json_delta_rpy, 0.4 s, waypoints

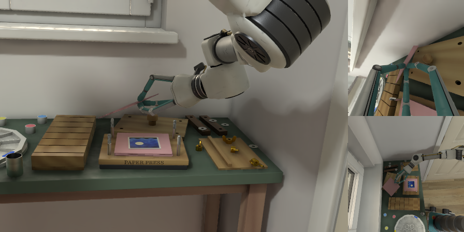R 564 -273 94, 58 72 -39, -14 -38 -92, 0, tips 0 -8 199, 5 3 199, -4 3 199. Base. Camera -451 -380 380, 95 2 -30, 4 -100 5

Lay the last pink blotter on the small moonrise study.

{"arm": {"position": {"x": -44.1, "y": -6.2, "z": 61.3}, "rotation": {"roll": 3.1, "pitch": -0.7, "yaw": -12.4}, "thumb": {"thumb_x": 0.0, "thumb_y": 7.0, "thumb_z": -2.4}, "index": {"index_x": -7.5, "index_y": -4.9, "index_z": -3.1}, "middle": {"middle_x": 7.7, "middle_y": -5.7, "middle_z": -3.6}}, "base": {"forward": -0.1, "left": 0.1, "turn_left": 0.0}}
